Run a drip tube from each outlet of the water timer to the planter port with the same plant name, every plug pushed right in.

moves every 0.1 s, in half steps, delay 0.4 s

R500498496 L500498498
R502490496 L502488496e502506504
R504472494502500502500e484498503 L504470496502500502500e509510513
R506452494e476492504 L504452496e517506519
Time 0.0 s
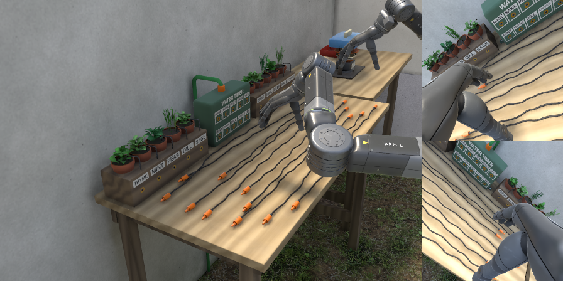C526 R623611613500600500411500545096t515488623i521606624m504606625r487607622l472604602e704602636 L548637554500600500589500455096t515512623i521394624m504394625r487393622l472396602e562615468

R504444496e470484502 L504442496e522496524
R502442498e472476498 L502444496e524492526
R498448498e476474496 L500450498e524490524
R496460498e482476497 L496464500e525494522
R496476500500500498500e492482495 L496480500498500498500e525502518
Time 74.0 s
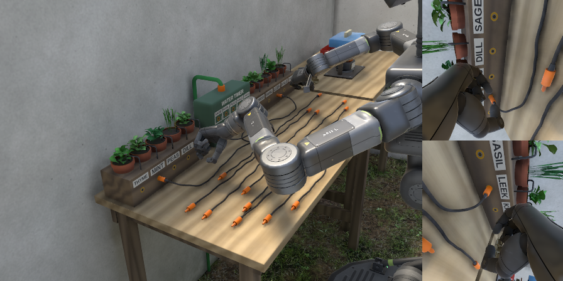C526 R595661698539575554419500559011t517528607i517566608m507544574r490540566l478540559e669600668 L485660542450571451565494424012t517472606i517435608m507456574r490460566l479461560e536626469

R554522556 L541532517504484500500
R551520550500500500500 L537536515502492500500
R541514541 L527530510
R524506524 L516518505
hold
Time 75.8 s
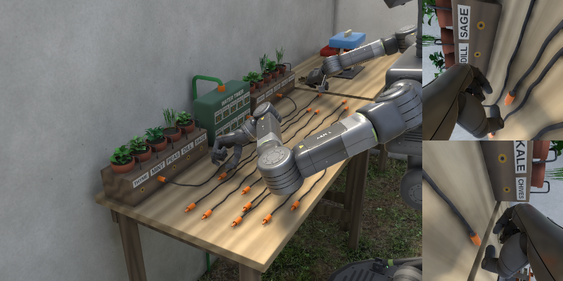C526 R615670720540574554420500560011t517528607i517566608m507544574r490540566l478540559e688604667 L498670548462574445582500443012t517472606i517435608m507456574r490460566l479461560e536635482

R500508498 L508540497
R502508498 L513528493
R502508496 L523514486
R502508496 L532504476
R500508496 L536498472
R500508498 L532498474
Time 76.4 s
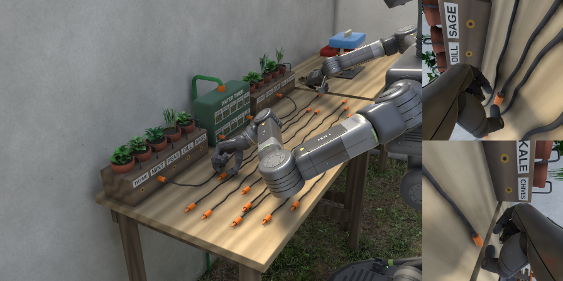C526 R615671720540574553420500560011t517528607i517566608m507544574r490540566l478540559e687604667 L499676548463574444583499444012t517472606i517435608m507456574r490460566l479461560e537638482

R500508498 L513500491
R500508498 L488498505
R500506498 L471498518e493492520
R500504498 L466498522
R500504498 L466498524
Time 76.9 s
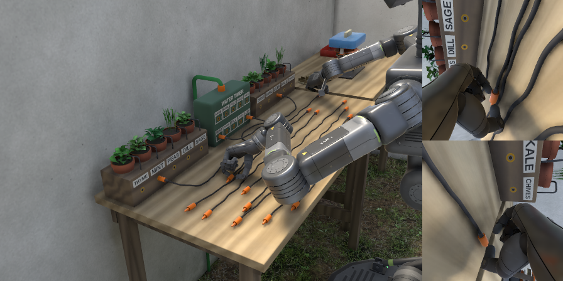C526 R615674720540574553420500560011t517528607i517566608m507544574r490540566l478540559e687605667 L507677543462574445583500444012t517472606i517435608m507456574r490460566l479461560e539639477

R502504498 L471498520
R502504498 L485498507
R500502498 L504500494
hold
hold
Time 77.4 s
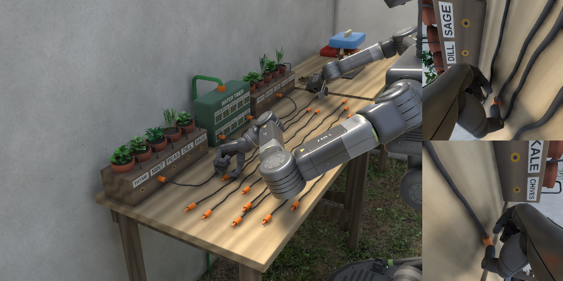C526 R615676720540574554420500560011t517528607i517566608m507544574r490540566l478540559e686606667 L500677548463574444583499444012t517472606i517435608m507456574r490460566l479461560e538639481

hold
hold
R502502498 L502502498500504500500
R502504498 L502506498500506500500
R502506498 L502508496500508500500
R500506498 L500506498502506500500
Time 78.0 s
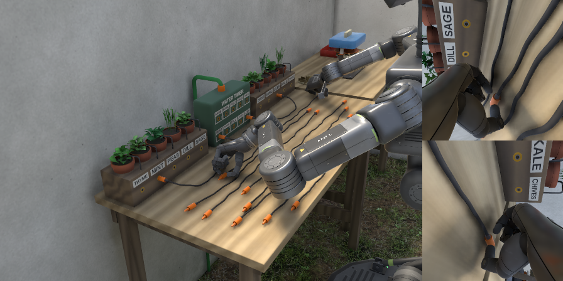C526 R615677720540574553420500560011t517528607i517566608m507544574r490540566l478540559e686606667 L499677548463574444583499444012t517472606i517435608m507456574r490460566l479461560e538639482

L500502498502504500500
hold
hold
Rt501500500
Rt501501500i500497500 Lt500498500i500503500
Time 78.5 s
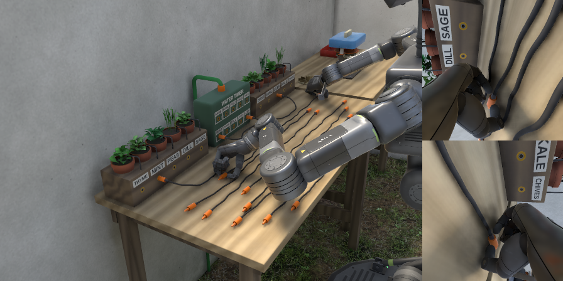C526 R615679720540574554420500560011t517528607i517566608m507544574r490540566l478540559e685607667 L499679548460575447580500440012t517472606i517435608m507456574r490460566l479461560e538639480

R500500498t501504500i501495500 Lt500496500i501505500
L500502498
Ri501495500 Lt500497500i501505500
Rt500502500i500495500 L502502496t500498500i501505500
Rt500502500i500495500 Lt500498500i501506500
Rt500503500i500495500 L502502496498500500500t500498500i501506499
Rt501500499i501498499 Lt500499500i500501499
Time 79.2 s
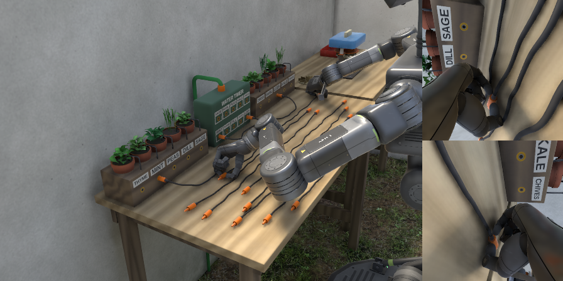C526 R615679720540574554420500560006t517531606i518562608m507544574r490540566l478540559e685607667 L499679548460575447580500440007t517468606i518438608m507456574r490460566l479461560e538639480

Rt501504497i501495497m500500498r500500498l501500498 Lt501498498i501505497m500501499r500500499l500500499
Rt501507495i501492495m500500497r500500497 Lt501494497i502508496m500500497r500500497l500500497
Rt501508496m500500497l501500497 Lt501491496i502511495l501500497
Rt501509496i502491496m500500497r500500497 Lt501492496m500500497r500500497
Rm500500497r500500497l500500498 Lm500500497r500500497l501499498
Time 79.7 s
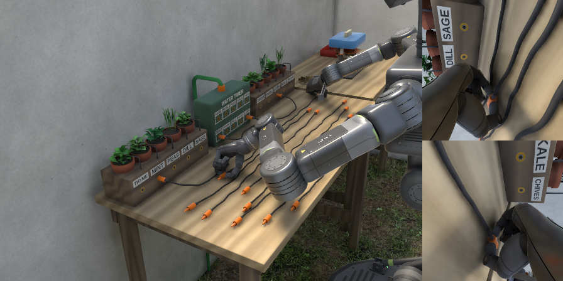C526 R615679720540574554420500560003t517533606i518559608m507544574r490540566l478540559e685607667 L499679548459574447580500440003t517466607i518440608m507456574r490460566l479461560e538639480

Rm500500497r500500497l500500498 Lt501491496m500500497l500500498
Rm500500497r500500497l500500498 Lm500500497r500500497l500500498
Lm500500497l500500498
Rm500500497r500501497l500501498 Lm500500497r500499497l500499498
hold
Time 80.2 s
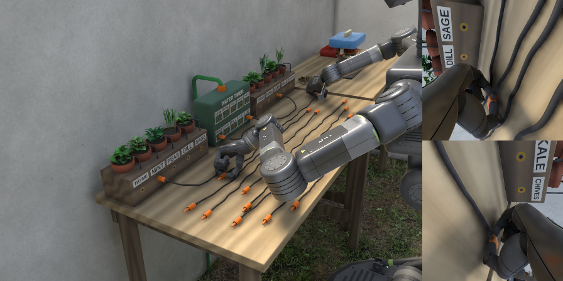C526 R615679720540574554420500560002t518534606i519558608m507544568r490540561l479540555e685607667 L499679548459574447580500439002t518466606i518441608m507456569r490460561l479460555e538639480

Lm500500497l500499498
Rt501508496m500501498r499501499l500501498 Lm500499498r499499498
hold
hold
Rr500501499 Lm500500499r500498499l500499499
R502494496 L502496496
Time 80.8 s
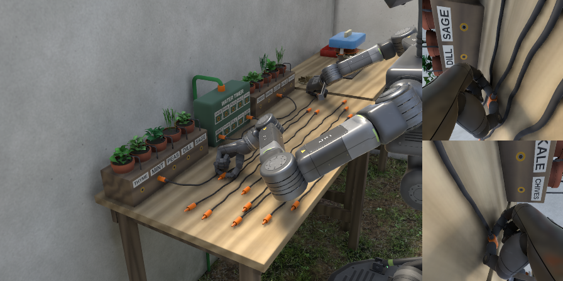C526 R615679720540574554420500560002t518534606i519558608m507544564r490541557l479541552e685607667 L499679548459574447580500439002t518466606i518441608m507456563r490459557l478459552e538639480

R502482496 L502484496
R500468496500498500500 L500468496500502500500
R498458496500496500500t500505498i500493497r500501500 L498458498500506500500t501494497i502508496
R493458491500492500500t500503499i500495498e510482499 L494458502498514500500t500496498i501506497
R487464489500486500500 L490462505496524498500m500500501l500500501
R479472484500480498500 L486470505496526498500r500500501
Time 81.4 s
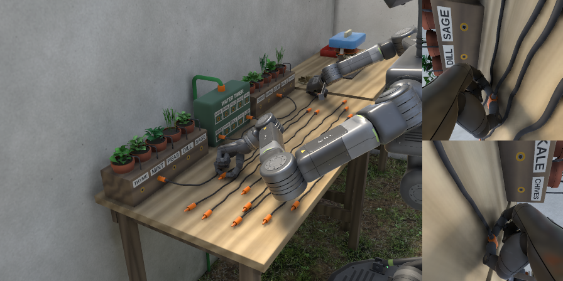C526 R615677720540574553420500560003t518534606i519558608m507545563r490542556l478542551e686606667 L499677548460574447580500439003t518466606i518441608m507455562r490457556l478458551e538638480

R473480480500474498500l500500501 L488478505496524498500
R466482476500468498500 L490486505498522500500e497480482
R462482473498464498500 L490486505498526500500
R458480469498460498500 L488484505496530498500
R456482465498460498500 L487484507496534498500
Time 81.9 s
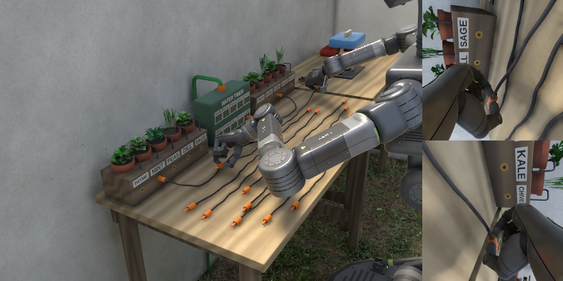C526 R613670718536574557415501552003t518533607i518558608m507545563r490543556l478542551e689603667 L497669549453574451570498429003t518466606i518442608m507455563r490457556l478458551e536634477

R453484459500460498500 L485484507496536498500
R447484450500460498500 L485484507496536498500
R444484444500460498500 L484484505496536498500
R442484438498460498500e478486504 L485484507496538498500
R439486432498460498500e472482504 L486486505494538498500t500495498i501506497e502476476
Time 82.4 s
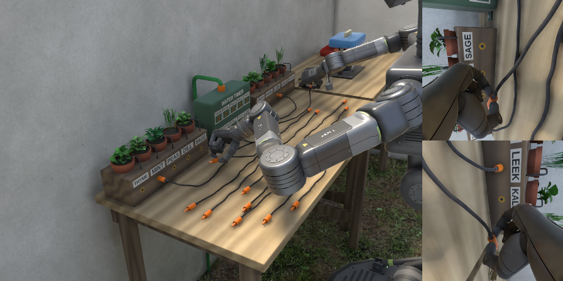C526 R602666712518574565403503524003t518533607i518558608m507545563r490543556l478542551e691602666 L494665552444573461552494414003t518466606i518442608m507455563r490457557l478458551e536629471

R435486425498460498500 L488488505494538498500t500493497i501507496r500500499
R433486421498462498500 L488484503496536498500i502508496
R432490415498462498500 L492490501496534498500t501492496i502509495
R430488413500464498500 L492488503496532498500i502508496m500500499l501500499
R430488411500466498500e440482502 L492490503496532498500t500496498i500505497
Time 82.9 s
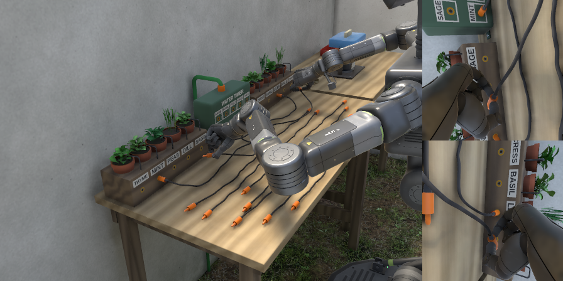C526 R587663698496574567401505489003t518533607i518558608m507545563r490543556l478542551e687600667 L490662555435573477521489403003t518466606i518442608m507455563r490457557l478458551e536624465

R432490411498468498500e436482499 L492492501496530498500l501500500
R432492411498470498500m500500501e430478495 L494492502496528500500m500500501
R432492409498472500500 L494490502496526500500r500500501
R434492409500474500500 L496490500496526500500
R436498409498474498500 L498496500496524498500
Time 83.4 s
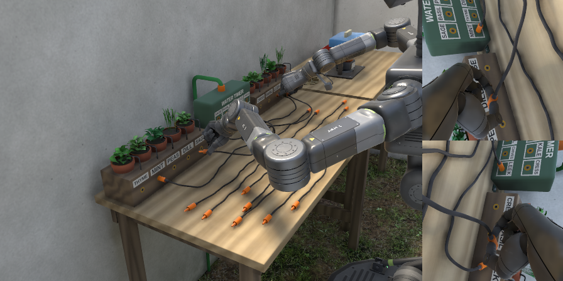C526 R569660677477575562409507458003t518533607i518558608m507545563r490543556l478542551e674596668 L487659556432573494492485401003t518466606i519442609m507455563r490457556l478458551e537619461

R434496407498474498500 L498496500496524498500
R436494409500476500500e421486476 L498496500498520498500
R438496407500478500500 L500496498498514500500
R436494407500478500500i501495497 L502494500498512500500
R438496409498478500500 L500496500498510500500
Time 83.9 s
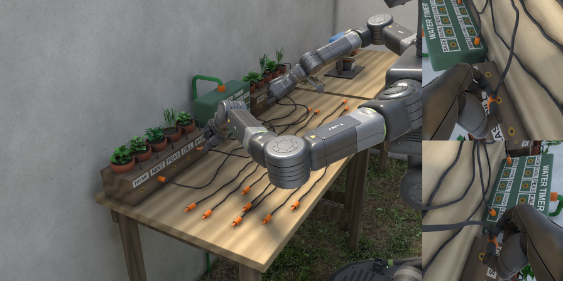C526 R549659652463576553424508436003t518533607i518558608m507545564r490543556l478542551e652592665 L485658557433574509468482407003t518466606i518442608m507455563r490457557l478458551e537617461

R440504420498480500500 L496504504498514500500
R442518436500484500500e429504459 L489516507498520498500
R447532460500488500500m500500499e437514461 L481532513496522498500
R455544485500492500500t500505498i501494496 L477544518498516500500
R466548506t500503498i501495497 L477548520498508500500
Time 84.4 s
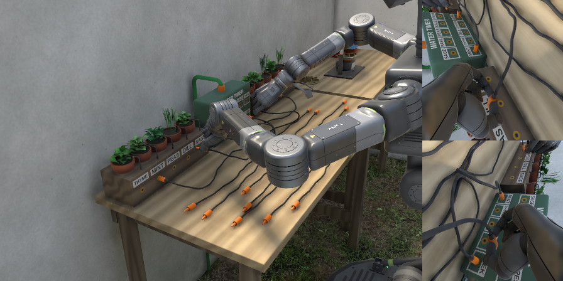C526 R532658629454577545438508422003t518533607i518558608m507545564r490543556l478542551e633590656 L485658558435575515457480412003t518466606i518442608m507455563r490457557l478458551e537617461

R475548514t500505498i501494497l500500499 L479546519
R483532513t500503498i501495497 L483532513
R493516508l501500500 L494516506
hold
Rt500503499
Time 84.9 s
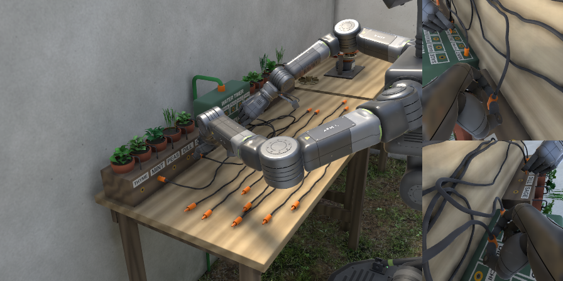C526 R520668622452577541444509418003t518533606i518558608m507545563r490543556l478542551e621596649 L479668562439576522445480419003t518466606i518442608m507455563r490457557l478458551e535622469

hold
hold
hold
R504498500 L504496502
R506498502 L504496504
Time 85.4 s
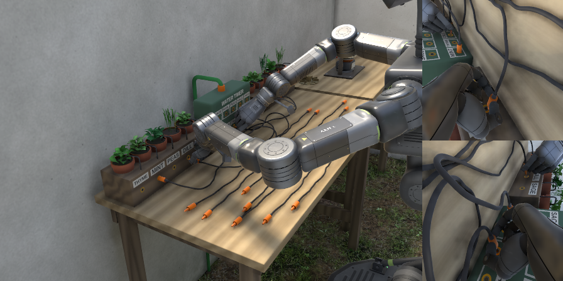C526 R518672624451577541444509418003t517533607i518558608m507545563r490543556l478542551e620598649 L477671563439576522446480419003t518466606i518442608m507455563r490457557l478458551e534623470

hold
hold
hold
hold
hold
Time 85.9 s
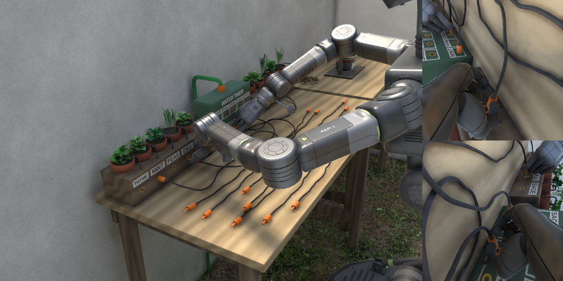C526 R519672624451577541444509418003t517533607i518558608m507545563r490543556l478542551e620598649 L477671563439576522446480419003t518466606i518442608m507455563r490457557l478458551e534623471

R500498502502498502500 L500494502500506500500
R496496504502496504500 L498492504498510500500e495494514
R494498506 L495492508498510500500e495494518
R494498506 L493494508e495496516
R496498506 L494498506
R496496506 L496498506
R498496504 L498496504
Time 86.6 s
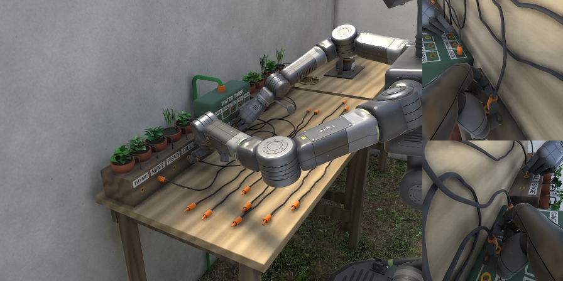C526 R517672625449576541445509417003t517533607i518558608m507545563r490543556l478542551e620598649 L477670564440576525441479422003t518466606i518442608m507455563r490457557l478458551e534622472

Rt500504498 L498494504i501506497
Rt500505498i501494497 Lt499494498i501507497
Rt500506497i501493496 Lt500493497i502508496r500500499
Rt500507497 Lt500492496i502509495m500500499
Ri502492495 Lt500491496
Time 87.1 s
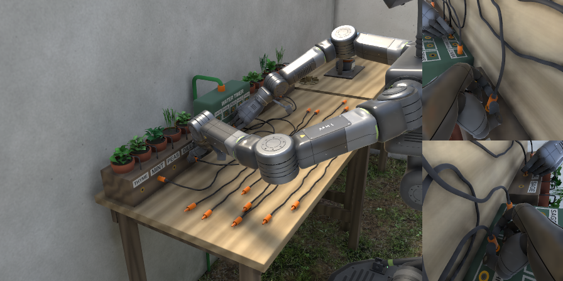C526 R516672625449576541445509417003t518533607i518558608m507545563r490543556l478542551e620599648 L475670565440576525441479422003t518466606i518442608m507455563r490457557l478458551e533622474

Rt501509496i502491495 Lt500490495i501510494
hold
hold
hold
Rt501515492i503486491 Lt501484492i504515491m500500501r499500501
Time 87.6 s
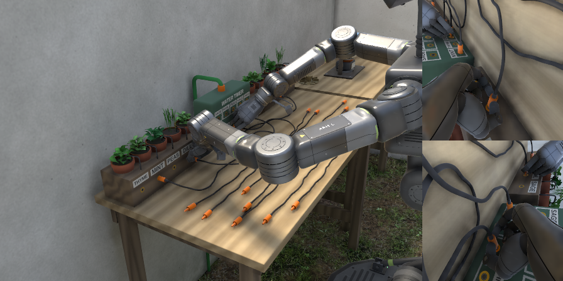C526 R516672626449576541445509417003t518533607i519558607m507545563r490543556l478542551e620599648 L475670565440576525441479422003t518467606i519442608m507455563r490457556l478458551e533622475

R500498502t502522487i504480486 Lt502477486i505522485
Rt502522486i505479485 Lt502477485i505522484
R500498504t502523486 L498496502t502476485r500500499
R498498506502498502500t502523485 L494496504502502502500m500500499
R493496510 L491496507504504504500
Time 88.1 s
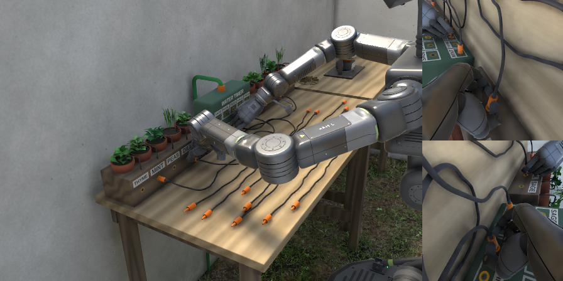C526 R516672626449576541445509417003t518533607i518558607m507545563r490543556l478542551e619599648 L475670565440576525441479422003t518466606i518442608m507455563r490457556l478458551e533622475

R491496513502496502500 L489496509504504504500
R489496513502496502500 L487496509504504504500
R491496513
L492496505
R497498508 L494496504
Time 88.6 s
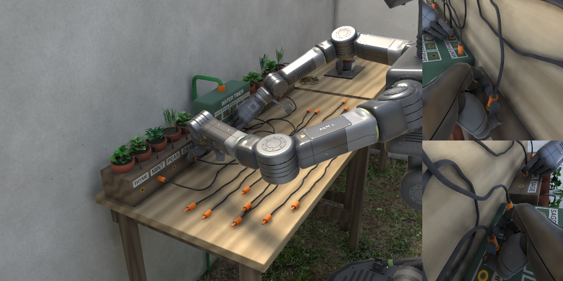C526 R515671626448575541446509416003t518533607i519558607m507545563r490543556l478542551e619599648 L475670566440575527440479423003t519466607i519442608m507455563r490457556l478458551e533623475

R500500504e498492498 L498496504
hold
hold
hold
Rt499512493i502488493 Lt500487493i502513493
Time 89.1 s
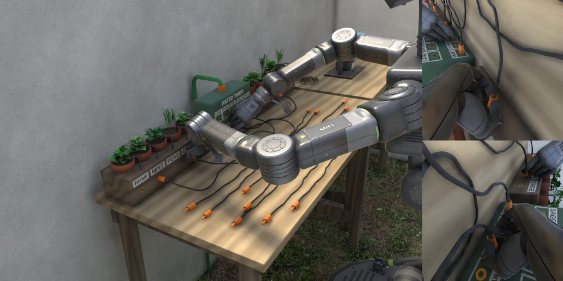C526 R515671627447574541448509415002t520534606i518558607m507545563r490543556l478542551e619600648 L474670566439574529439479424003t519466607i519442608m507455562r490457556l478458551e533623475

Rt500499500i500499500 Lt500500499i500501500
Ri500501500 Lt500501500i500499500
Rt500498500i500502500 L498498502t500502500i500498500
Rt500497500i500502500 Lt500503500i500498500
Rt500497500i500503500 L502498500t500503501i500497500
Rt500497500i500503500 Lt500503500i500496500
Rt500499500 Lt500501500
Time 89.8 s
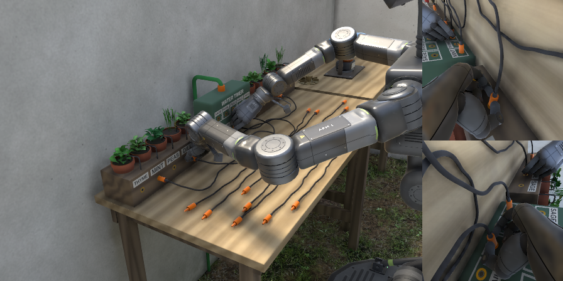C526 R514671627447574541448509415004t520533606i518559607m507545563r490543556l479542551e619600648 L474670566439574529439479424004t519467607i519441609m507455562r490457556l478458551e533623475

hold
hold
R506498500 L506498498
R510500495498502500500 L510500495500498500500
R515502489e506502504 L515500491t499500500m500501505r500501502l501502502
R517500485498504500500t499500500i499501500m500499502r500499502l500499502e508508507 L517500491i499500499m500501506r500502506l500501503
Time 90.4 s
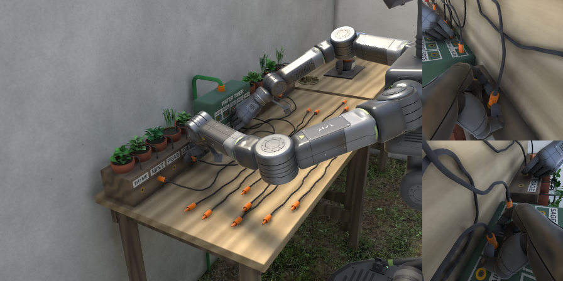C526 R514671627446574541448509415010t520529606i518563607m507545563r490543556l479542551e619600648 L473670566439574529439479424010t519471607i519436609m507455562r490457556l478458551e533623475

R519500485m500499506r500498503l500499503 L517498491502498502500t498500499m499500507r500501504l501502506
R517498487500504500500t498501500m500498507r500497504 L517500491m499500506l500501504
R515500491m500500506r500499506l501499505 L513500493500498500500m500500505r500500502l500500502
Rm500500505r500499505 L508500497500498500500l500500502
Rr500500504l500499504 Lm500500502r500500502
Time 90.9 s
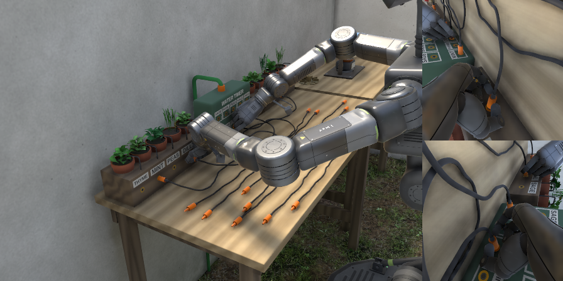C526 R516672626447574541447509416009t520529606i518563607m507544563r490543557l478541552e620600649 L475670565439574528440479423010t519471607i518436608m507456567r490459559l479459553e534623473

Rm499500502 Lr500500502
Rr500500502 Lr500500502l500500501
R504498500t499503500i500497500m500501501l500500501 Lt500498500i500503500r500501503l501501501
R506496502t500505500i501495500 Lt500495500i501505500
R506494504 Li501505500
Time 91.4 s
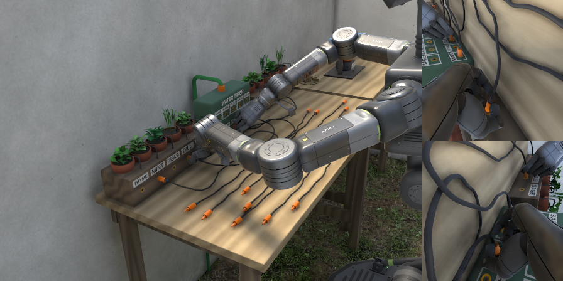C526 R518672624448574542445509417008t518530606i518564608m507543573r490540564l479539558e621601650 L477671564438573528441479422009t517470606i518436608m506456573r490459563l478460558e535623470

R506494504t500503500i501495500 L502498502i501505500
R504496502i500495500 Li500505500
Rt500501500i500495500 Lt500499500i500505500
Rt500502500i501495500 Lt500498501i500505500
R500498500t500503500i500501500 Lt500500499i500502499
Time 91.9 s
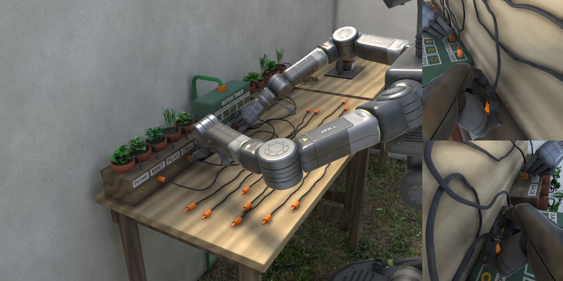C526 R519672624448574542445509417002t518534606i519559608m506544574r490540566l478539560e622600650 L477671564438573528441479422003t517466606i519441608m506457574r490460566l479461559e535623470

R500500502t500503498i501496498m500500499r500500499 L498496500t500496498i501505497m500500498r500500498l500499499
R496502504t500507495i501492495m500500497r500500497l501500497 L494496502t500495498i501506497m500500497r500500497l501500497
R492502505t501510494i502488493 L492496505m500500497r500500497l501500497
R489500511m500500497r500500497 L487494509t500495498i501506497m500500497r500500497l501500497
R485498515m500500497r500500497l501501498 L483494513t500493497i501508496m500500497r500500497
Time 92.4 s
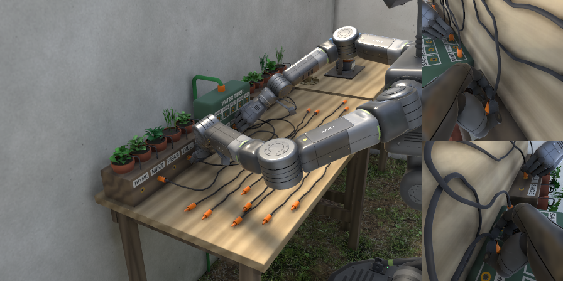C526 R519672624448574542445509417000t518536607i519556608m507544574r490540566l478539560e622600650 L477671564438573528441479422000t517465606i519445608m506457574r490460566l479461559e535623470

R480496521m500500497r500500497l501501498 L479492517i502508495m500500497r500500497l500500498
R480496523m500500497r500500497l500500498 L475492518t500491496i502509495m500500497r500500497l500500498
R480496525i501490495m500500497r500500497l500500498e492496493 L475492518t500490496i502510495m500500497l500500498
L475492518t499490496i501511495m500500497r500499497l500499498
R485496519m500500497r500501498l500501498 Lm500500497
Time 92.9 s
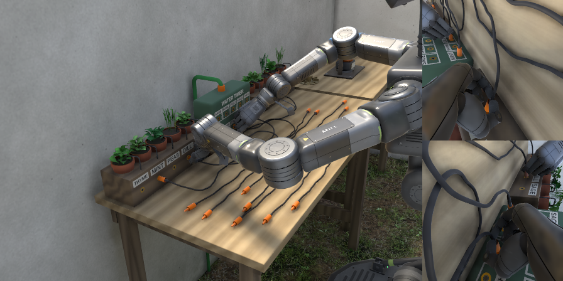C526 R517672624448574542446509416000t519537605i520554607m507544569r490540562l479540556e620600649 L477671564438574527441479422000t519464605i519446607m506456569r490460561l479461555e534624472

Lm500499498l500499499
L479492513
Rm500501498r499501499l500501499 Lm500499499r499499499l500499499
hold
R489496517t499508497i500491496m500501500 L483492511t499492497i501508496m500500501r500499500l500499500
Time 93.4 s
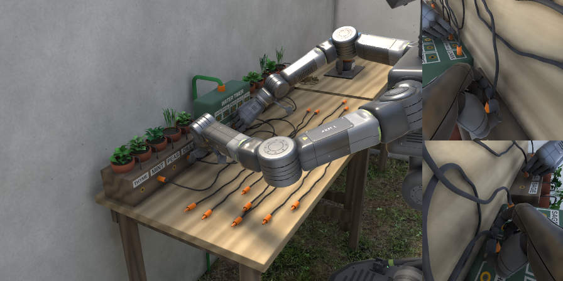C526 R516672625448575541446509416000t520537604i521554607m507544565r491541558l479540553e619600648 L476671565439574527440479422000t519463605i519446607m506456564r490459557l479460552e534624474

R493496512t498501500i499498498m500499505r500500503l500500501 L489494507t498498500i500501499m500501505r500500502l501501502
R500498506t498494503i499507501m500498508r500499504l501498506 L496494502t498505503i499492501m500501509r500501505l501502506
R504496498t498491502i499511501m500500506r500499508l501498507 L504496500t498508502i498489501m500501506r500503506l501502507
R506496496t498490503i498512502m500500506 L508498499t497510503i498488502l500501505
Rt499495501i497510502m500500504r500500504l500499502 Lt497509502i499493501m500500502r500500502l500500503
R508490495i498502500l500500501 L508488495i500499500m500500504r500500502
R515472491t500501500l500500501e504480502 L515470493t500500499m500500503
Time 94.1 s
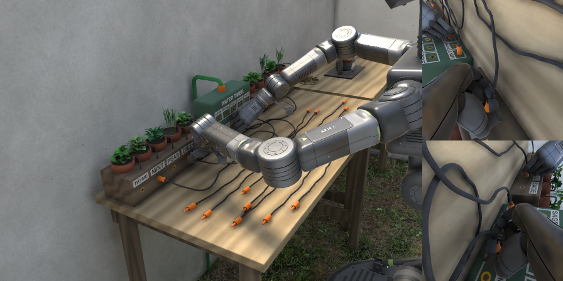C526 R517672625448574542446509417000t519536604i520555606m507544568r490541560l478541554e619599648 L475671565438573528441479422000t519464604i519444606m506456568r490459559l479460554e534624473

R521458489i500498500 L519458489t501498500r500500502
R527452490500502500500 L519454487500498500500t501498500r500499501
R534458496500510500500 L517458481500492500500r500499501e504476472
R543464509500522502500 L514462475502482500500e506474466
R551476522500530502500 L510474469504472500500
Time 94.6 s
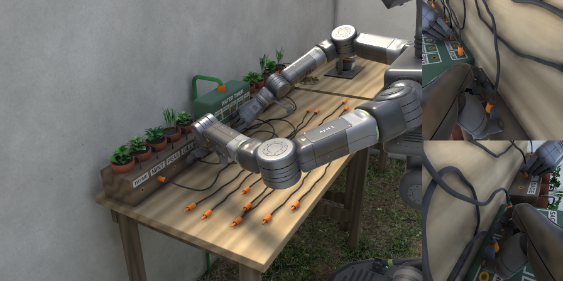C526 R518669624448574542445509417012t518528607i517566608m507544574r490540566l479539559e622596650 L477668564438573528441479422013t517473606i517434608m506457574r490461565l479461559e534622469

R552484530500536502500 L506482466506466500500
R552490534500538502500 L502490466506464500500
R552494536500540504500 L500494466506464500500
R551494538500540504500 L498496468506464500500
R551494538498540502500 L498496468506462500500
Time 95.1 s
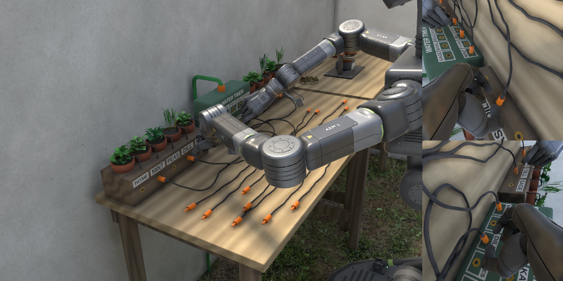C526 R528661626454574550433508426011t518528607i517566608m507544574r490540566l479539560e631596656 L480660558434573520453481414011t518472607i518434608m506457574r490460566l479461560e537617461

R551494538498540502500 L498494468506462500500
R551496538500538502500e518502507 L498494468504464502500
R549496538500538502500 L498496470504464502500
R551494540500540502500 L498494468506462500500
R551496538500540502500 L498494468508462501500
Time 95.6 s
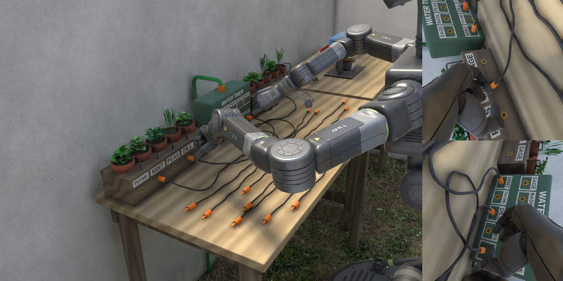C526 R540660635470573561414506450011t518528607i517566608m507544574r490540566l479539560e637600660 L479659549431572504479485403011t518472607i518434608m506457574r490460566l479461560e539616455

R551496538500540502500 L498494466506464500500
R549496538500538502500 L498496468506464500500
R551494540500538502500 L496498466506464500500
R553496542500538502500e516498505 L497500464504464502500
R557500544500540502500e520498507 L495500462504464502500
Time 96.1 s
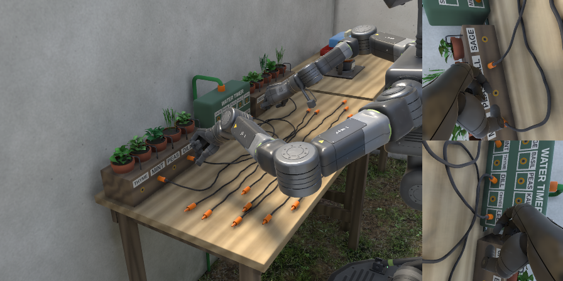C526 R554659646492573567401503485011t518528607i517566608m507544574r490540566l479539560e643602663 L478659539432572484514491401011t518472607i518434608m506457574r490460566l479461560e542617451

R563504549500538502500e526502508 L497500460506462500500
R568510553500536502500e537508511 L495502458506462500500
R572516555500532502500e545510511 L495508454504464500500
R572522553500526502500e551512512 L494514447504464500500
R569528549500516500500e559512512 L494522441504468500500
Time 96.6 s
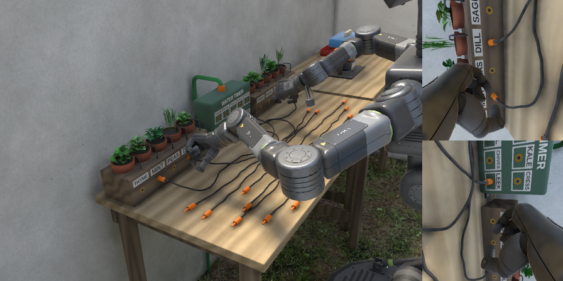C526 R566659655511574566401501515011t518528607i517566608m507544574r490540566l479539560e647602664 L477659531439572468541495409011t518472607i518434608m506457574r490460566l479461560e543618450

R565530547500510500500e563510510 L492530437504476502500
R557530540 L494536441502486502500
R550528536 L496536450
R534522524 L498526466500498500500
R517510513 L501512484
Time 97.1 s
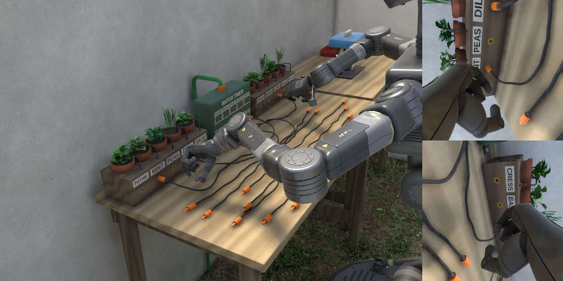C526 R584664668526575561408500539011t518528607i517566608m507544574r490540566l479539560e660604667 L476662518451574455567499426011t518472607i518434608m506457574r490460566l479461560e544619448

hold
hold
hold
hold
R502518498 L502504500
